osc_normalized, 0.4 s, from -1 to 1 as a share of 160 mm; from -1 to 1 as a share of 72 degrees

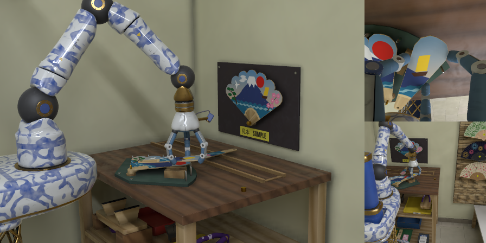R 464 -160 72, 2 -2 -100, -61 -79 0, 72, tips 0 -37 147, 41 25 147, -40 24 146. Base. Camera -391 -1358 473, 56 80 -19, 82 -58 -3

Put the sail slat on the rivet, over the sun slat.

[-0.027, 0.088, -0.012, 0.000, 0.000, 0.000, 0.04, 0.000, 0.000, 0.000, 0.000, 0.000, 0.000, 0.000, 0.000, 0.000, 0.000, 0.000, 0.000]
